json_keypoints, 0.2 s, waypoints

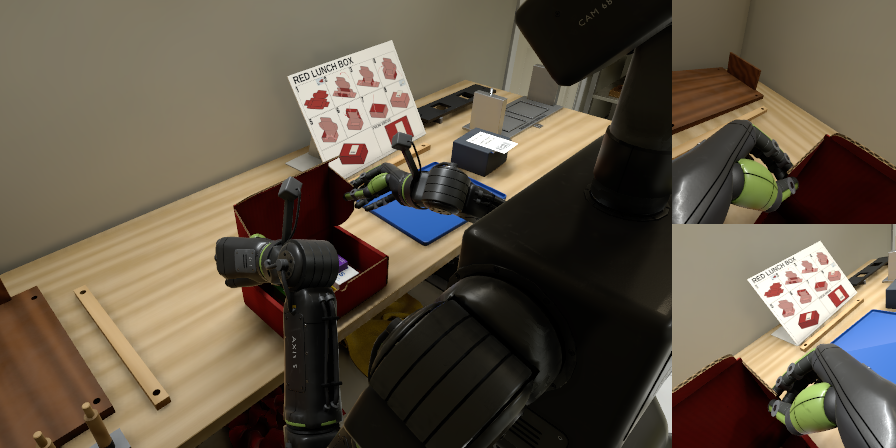R 504 -121 973, 69 49 -53, 58 -81 1, 0, tips 19 39 124, 23 55 126, 4 52 125, -12 45 120, -27 49 109. L 511 115 972, 65 -53 -55, -63 -78 0, 1, tips 16 -38 124, 20 -55 126, 5 -53 125, -12 -48 120, -27 -50 109. Base. Camera -85 441 1482, 61 -54 -58, -67 -74 -3
{"right": {"points": [421.5, -179.4, 1036.8, 498.7, -112.6, 972.9, 510.3, -128.9, 973.0], "thumb": [18.8, 38.5, 124.1], "index": [22.8, 55.4, 126.1], "middle": [3.8, 51.5, 125.0], "ring": [-11.7, 45.2, 119.6], "little": [-27.5, 49.3, 109.1]}, "left": {"points": [432.8, 178.8, 1037.8, 504.1, 107.3, 972.1, 517.2, 123.4, 972.1], "thumb": [16.4, -38.0, 124.1], "index": [19.9, -55.0, 125.6], "middle": [5.0, -52.6, 125.3], "ring": [-12.3, -47.8, 120.1], "little": [-27.3, -49.8, 109.3]}, "base": [0.0, 0.0, 0.000]}

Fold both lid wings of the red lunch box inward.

{"right": {"points": [417.6, -157.7, 1032.9, 482.1, -75.1, 968.6, 514.3, -117.5, 968.5], "thumb": [16.6, 16.1, 123.7], "index": [25.2, 76.1, 125.1], "middle": [3.9, 70.4, 124.8], "ring": [-12.1, 70.2, 121.5], "little": [-28.4, 73.6, 110.1]}, "left": {"points": [427.6, 156.3, 1034.5, 485.4, 69.8, 968.8, 521.1, 110.9, 968.6], "thumb": [15.4, -16.7, 123.9], "index": [19.6, -74.9, 124.6], "middle": [5.0, -72.5, 125.1], "ring": [-12.3, -69.6, 121.0], "little": [-28.1, -73.6, 109.8]}, "base": [0.0, -0.3, 0.000]}
